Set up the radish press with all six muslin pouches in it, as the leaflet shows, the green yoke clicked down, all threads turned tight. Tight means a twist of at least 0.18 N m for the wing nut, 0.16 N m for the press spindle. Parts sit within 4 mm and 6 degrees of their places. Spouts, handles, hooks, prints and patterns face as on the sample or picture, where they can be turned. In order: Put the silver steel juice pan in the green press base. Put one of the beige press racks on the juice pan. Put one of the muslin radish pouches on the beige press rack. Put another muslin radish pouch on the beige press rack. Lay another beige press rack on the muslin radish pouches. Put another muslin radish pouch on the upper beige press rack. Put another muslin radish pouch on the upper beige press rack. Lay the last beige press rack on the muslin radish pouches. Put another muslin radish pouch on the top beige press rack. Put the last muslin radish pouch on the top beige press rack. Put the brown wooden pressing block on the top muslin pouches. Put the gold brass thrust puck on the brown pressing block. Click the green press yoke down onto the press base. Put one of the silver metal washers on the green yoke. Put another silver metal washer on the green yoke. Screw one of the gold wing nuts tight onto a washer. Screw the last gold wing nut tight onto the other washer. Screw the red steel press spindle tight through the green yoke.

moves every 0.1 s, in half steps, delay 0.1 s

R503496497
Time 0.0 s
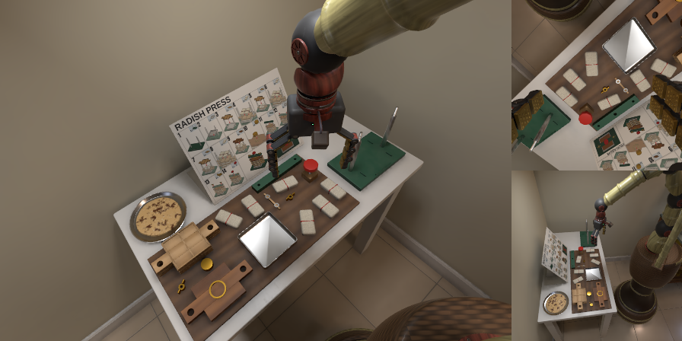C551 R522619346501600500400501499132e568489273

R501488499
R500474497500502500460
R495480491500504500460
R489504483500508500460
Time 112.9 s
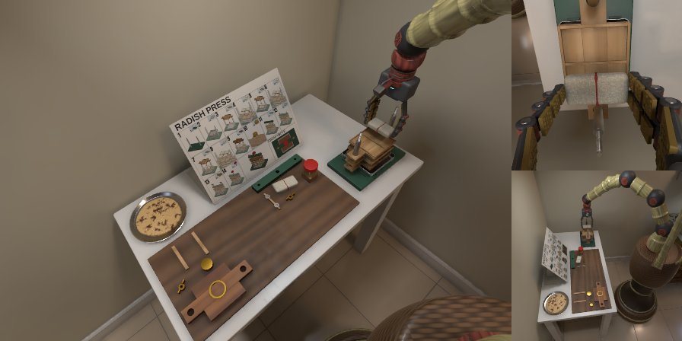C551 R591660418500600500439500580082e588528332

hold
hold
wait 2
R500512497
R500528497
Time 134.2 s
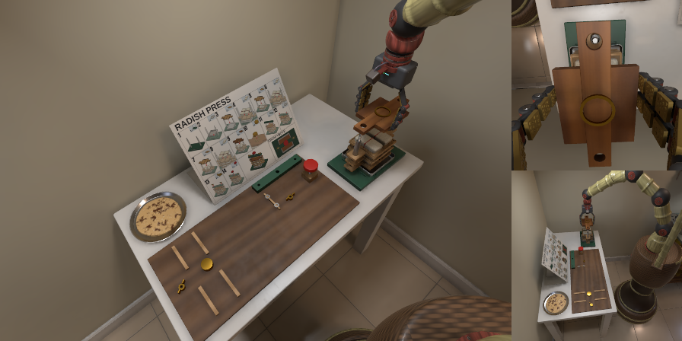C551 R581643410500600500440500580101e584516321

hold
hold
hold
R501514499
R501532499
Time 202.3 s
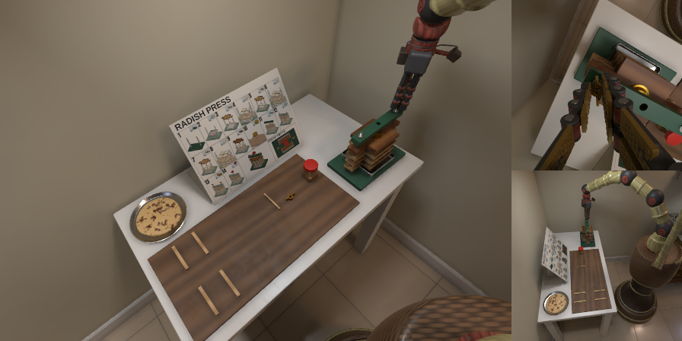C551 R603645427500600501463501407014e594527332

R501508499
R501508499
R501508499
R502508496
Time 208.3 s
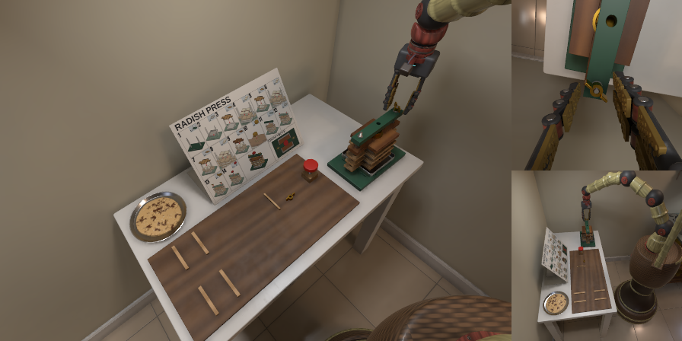C551 R603648427500600500415499553044e594529333

R500498497501374499500
R500498497501374499500
R500496497501372499500
R501496499501372499500
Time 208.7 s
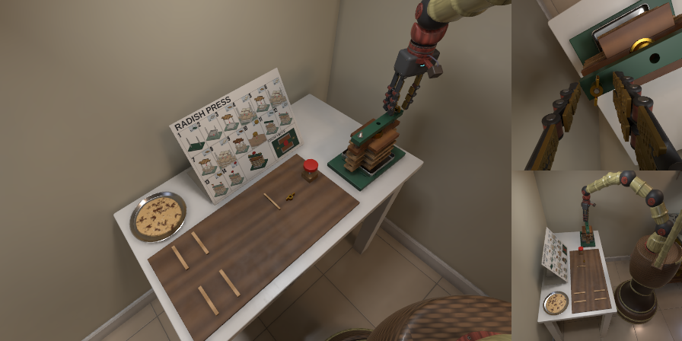C551 R603648427500600501406500467044e594529333

R501496499501374499500
R500498497501374499500
R500496497501374499500
R500496497501372499500
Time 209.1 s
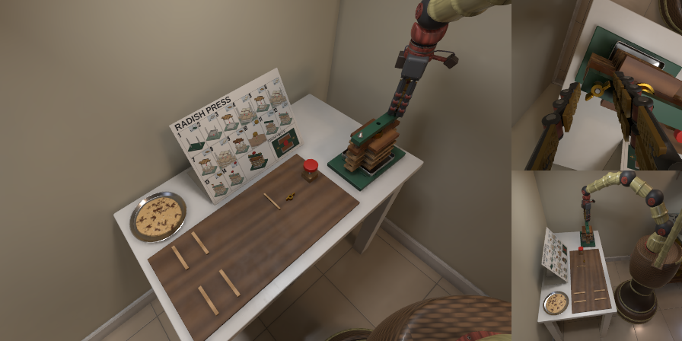C551 R603648427500600501466501406044e594529333

R500496497501372499500
R500496497501374499500
R500496497501374499500
R501496499501376499500
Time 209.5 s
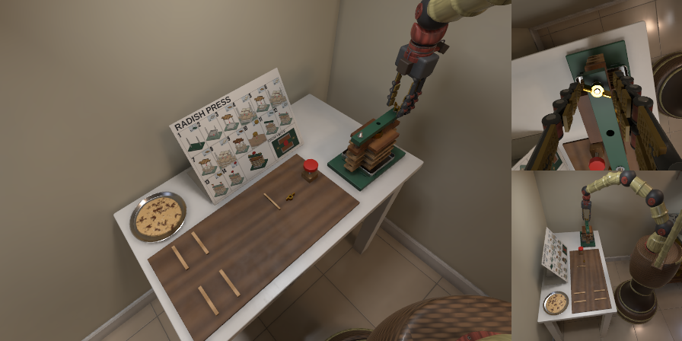C551 R603648427500600501552501415044e594529333

R500498497501394499500
R500498497500418500467
R500496497500452500500
hold
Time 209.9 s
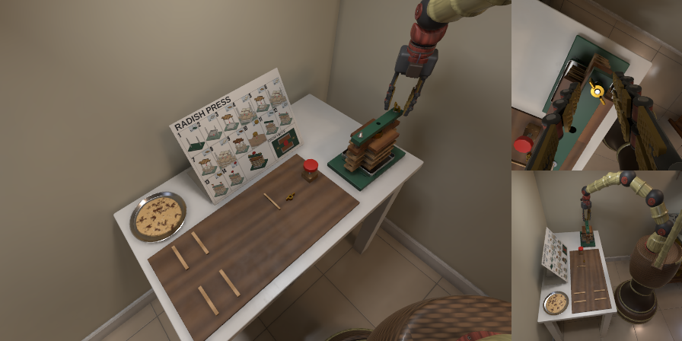C551 R603648427500600501594500467044e594529333

hold
hold
hold
hold
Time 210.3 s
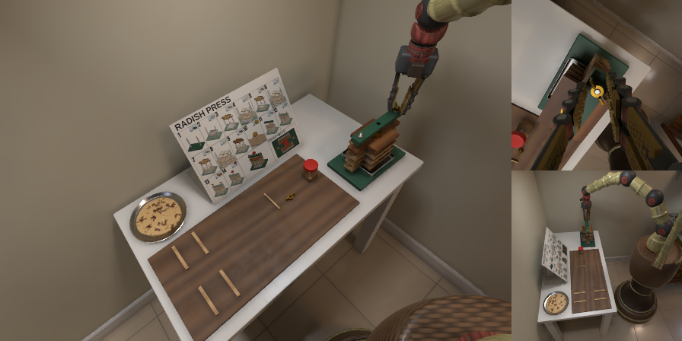C551 R603648427500600501595500470022e594529333

hold
hold
hold
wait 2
R500496497500530500500
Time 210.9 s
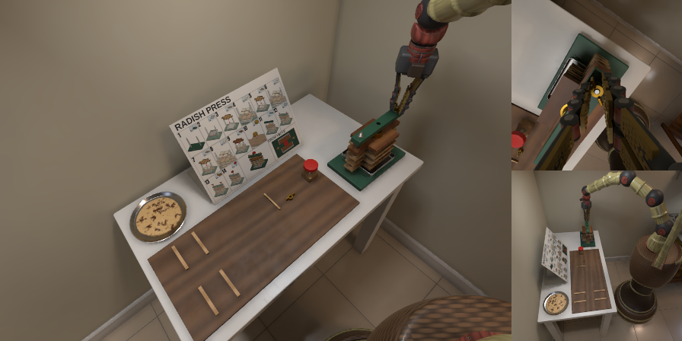C551 R603648427500600501595500470015e594529333

R500496497500562500500
R501496499500594500500
R501496499499612501500
R501496499499624501500
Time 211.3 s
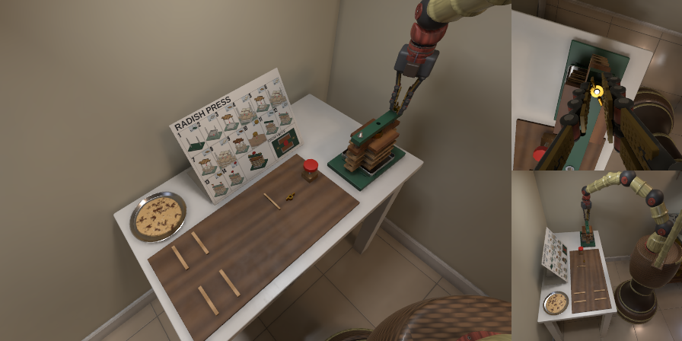C551 R603648427500600501578500437015e594529333

R500496500499626501500
R499496499500628500500
R499496499501628501500
R501496499501626501500
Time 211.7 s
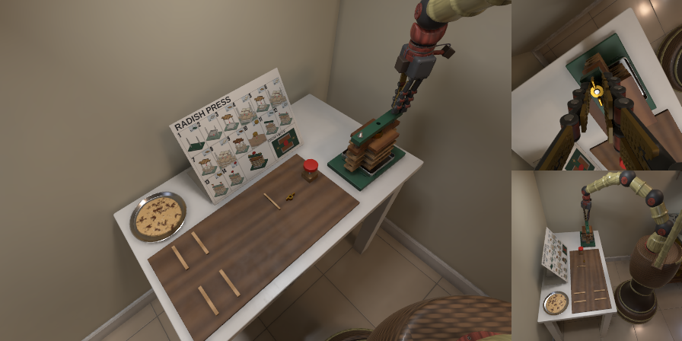C551 R603648427500600500501500400015e594529333

R501496499500626503500
R501496499500628503500
R500496500500628503500
R500496500501626501500
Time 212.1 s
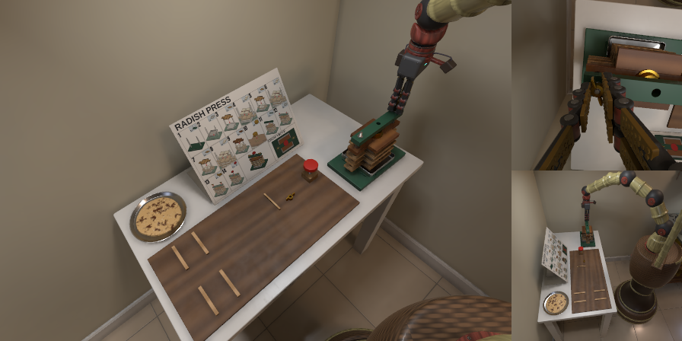C551 R603648427500600500423500436015e594529333

R500496500500626500500
R500496500501628501500
R500496500501628501500
R500496500501628501500
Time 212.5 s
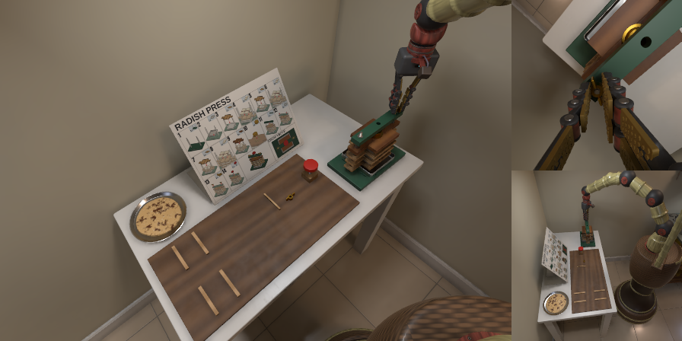C551 R603648427500600500402500519015e594529333

R500496500500626503500
R499496499501626501500
R499496499501626501500
R499496499500628500500
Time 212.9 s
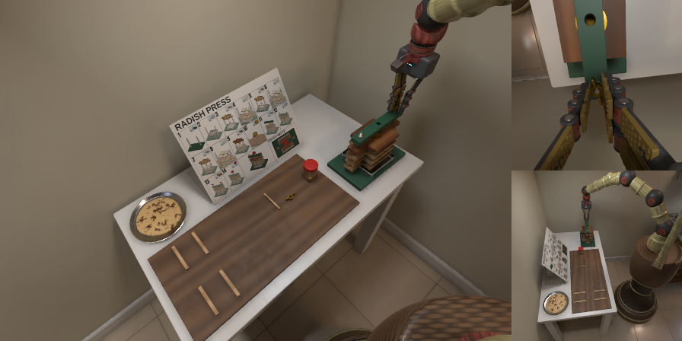C551 R603649427500600500453500588015e594529333

R500496500501628501500
R500496500501628501500
R500496500501626501500
R500496500500626500500
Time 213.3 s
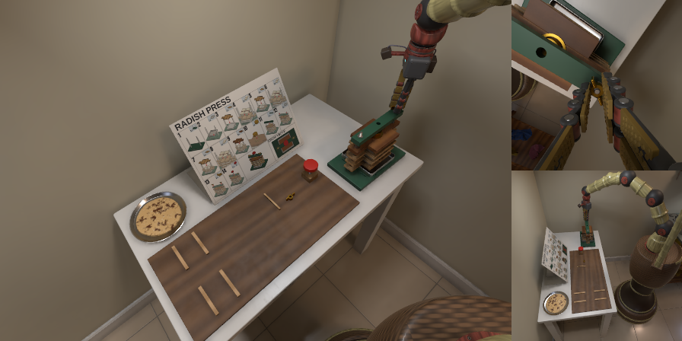C551 R603649427500600500540500592015e594529333

R500496500500624500500
R500496500501608501500
R500496500501584501529
R500496500501548501500
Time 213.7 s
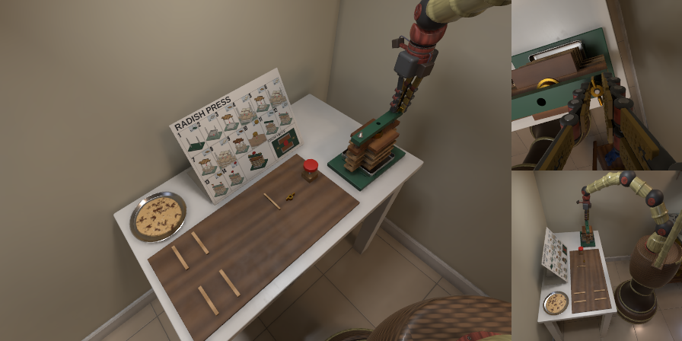C551 R603649427500600500595500532015e594529333

hold
hold
hold
hold
